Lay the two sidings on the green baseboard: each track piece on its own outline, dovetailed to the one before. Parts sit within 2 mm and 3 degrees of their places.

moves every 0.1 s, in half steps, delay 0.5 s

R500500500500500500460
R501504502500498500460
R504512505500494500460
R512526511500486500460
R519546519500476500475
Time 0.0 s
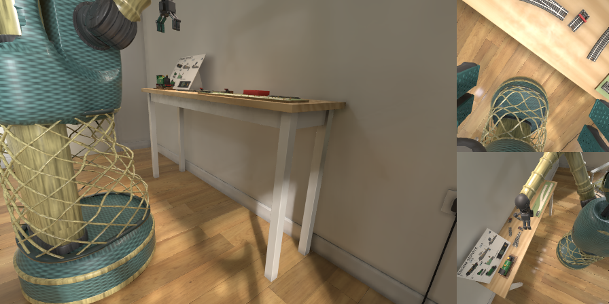C517 R414426603500600500585500447112e463343497

R528566529500464500500e540542542
R535580537500456500500e552554551
R538590541500452500500e550560553
R538594541500448500500e548564554
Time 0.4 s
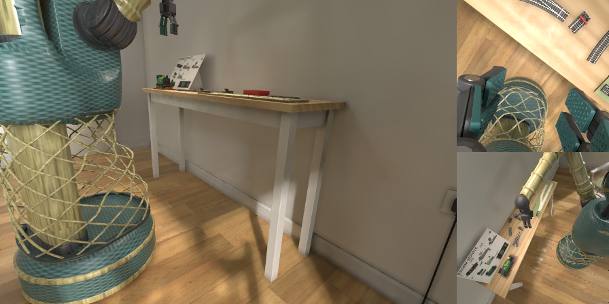C517 R415428604500600501587500450065e464344497

R540596542500448500500e546568553
R541594544500448500500e543570549
R540596542502448499500e540572548
R540596542502448499500e537574545
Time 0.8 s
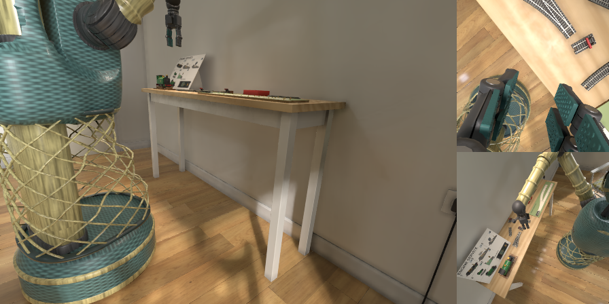C517 R422443611500600500597500477044e472352506

R540592542500448500500e533572544
R540590540500450500500e530572541
R534582535502456499500e523564535
R528568529502464499500e517554528
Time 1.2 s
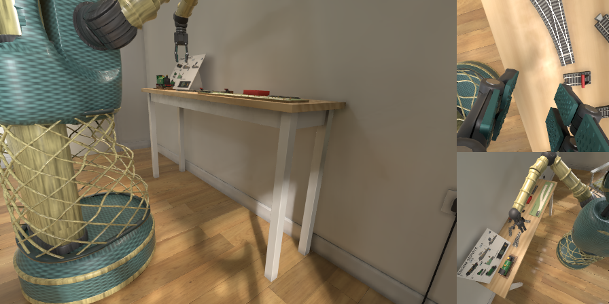C517 R432467622500600500597500522044e484372521

R522546523502474499500
R512528513502484499500
R506514506502492499500
hold
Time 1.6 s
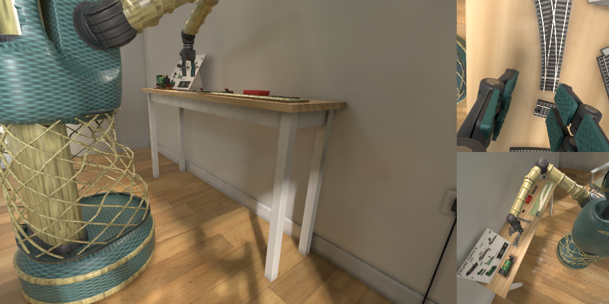C517 R439485630500600499585501553044e489384529

hold
R498498501500500500500
hold
R500502500
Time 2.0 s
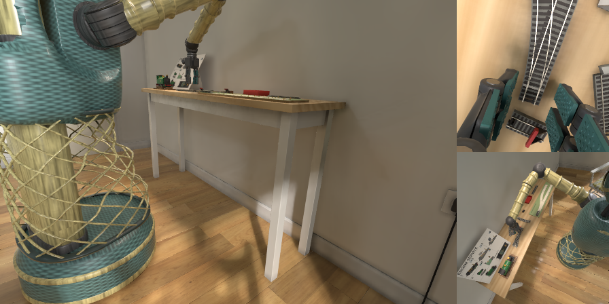C517 R443494634500600500574500567044e492393533

R499514498
R499526498
R500536500
R499538503e502520512
R498534501e503520510
R500526500e502514508
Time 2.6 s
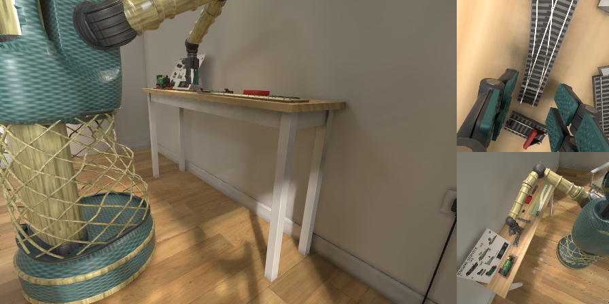C517 R443495634500600500573500568044e492394534

R500512500e501506504
Re500502500
R499500498500500500460
R499500498500500500460
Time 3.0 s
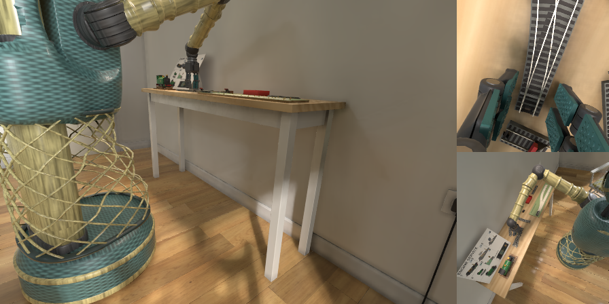C517 R443503634500600500573500568044e492398536

R500500500500500500460
R500500500500500500465
hold
hold
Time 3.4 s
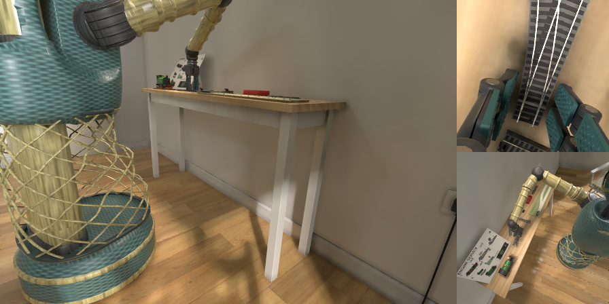C517 R443506634500600500573500568044e492398537

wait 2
R500490500
R500478500500502500500
R503460495500508500500
R506450486500516500500e503472476
R515452466500532500500e509464462
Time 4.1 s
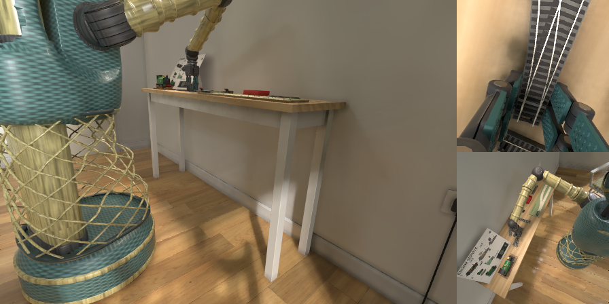C517 R443506634500600500573500568034e492399536

R524462449500550500500e511456448
R531476432500570500500e512452438
R537488417498586501500e511450429
R541496410498592501500e510448426
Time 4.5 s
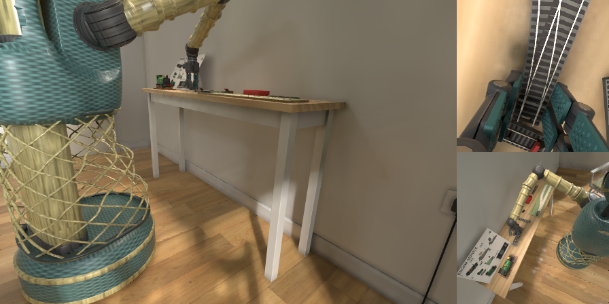C517 R444499633500600500576500565034e492396535

R542498407498596501500e505448423
R544498407497598499500e499448423
R544500407497598499500e493448425
R544500407498596501500e489446424
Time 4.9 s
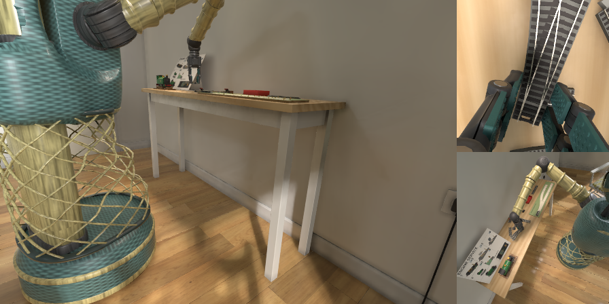C517 R450493621500600501597500525034e495386523

R543498405500596500500e482446424
R543498405499598498500e475446428
R544498407497598499500e468448432
R542498407497596499500e461448437
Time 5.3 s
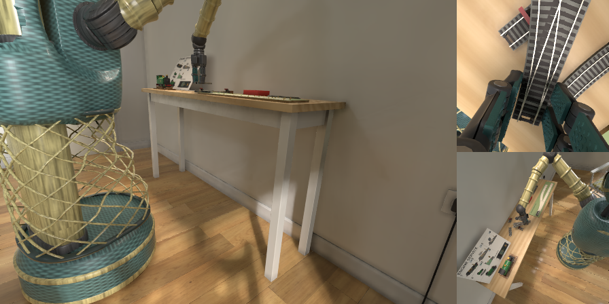C517 R459493600499600500589501454034e496375506

R544498407497596499500e457446442
R543498409497596499500e451448450
R542500413497592499500e447452458
R537500423499580498500e449458470
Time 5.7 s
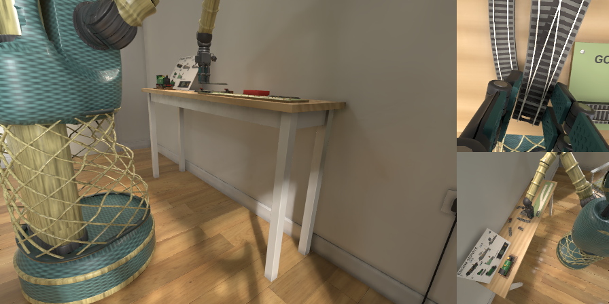C517 R469493579499600501533501406034e493363489

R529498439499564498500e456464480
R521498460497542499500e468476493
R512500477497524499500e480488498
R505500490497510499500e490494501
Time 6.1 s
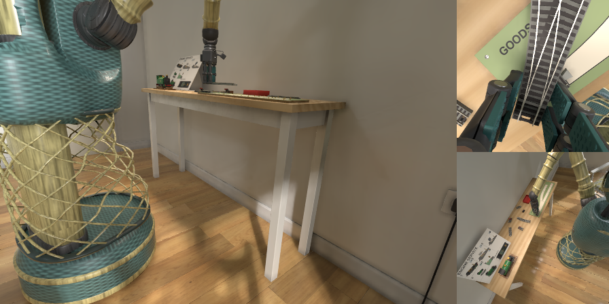C517 R479493559499600501461501408034e485352475

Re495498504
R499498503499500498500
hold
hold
